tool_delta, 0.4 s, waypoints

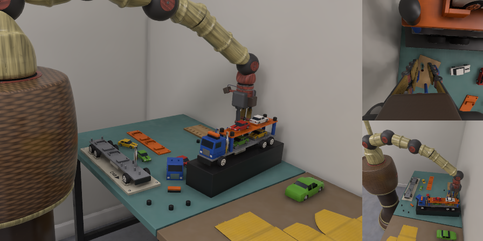R 251 505 1307, 0 100 -1, -65 -1 -76, 28. Base. Camera 573, 1 33 94, 100 -4 0

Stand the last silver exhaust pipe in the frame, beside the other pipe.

R500500517500500500500 B500500500
